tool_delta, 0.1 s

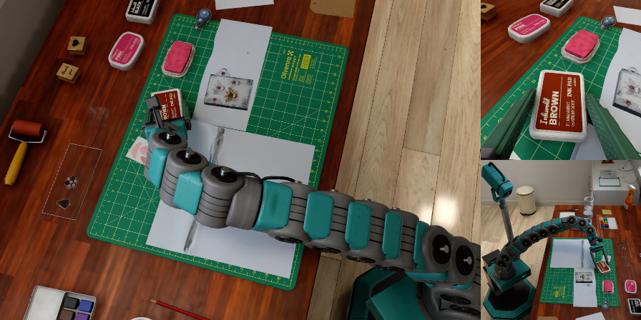R -209 1010 561, -13 61 78, 98 -1 17, 69. Camera 1794, -4 92 39, 100 4 0

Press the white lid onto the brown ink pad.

R500500500500500500491
